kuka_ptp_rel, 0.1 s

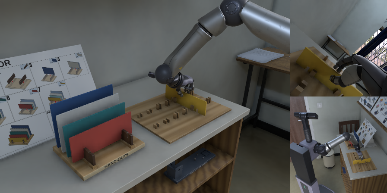R joints 122 32 3 84 107 85 -17, 405 -455 72, -13 -35 -93, -72 -61 34, 19, tips 13 23 104, 20 54 106, 5 55 105, -8 34 55. Torso joints 801. Base. Camera 506 524 524, 5 -90 -44, -100 -6 0

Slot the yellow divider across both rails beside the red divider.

PTP_REL {A1 -0.97, A2 -0.39, A3 0.55, A4 -0.79, A5 0.31, A6 0.08, A7 0.08}
GRIP(10.1)
SET_thumb({thumb_x 0.0, thumb_y 1.0, thumb_z 0.0})
SET_middle({middle_x 0.0, middle_y -1.1, middle_z 0.0})
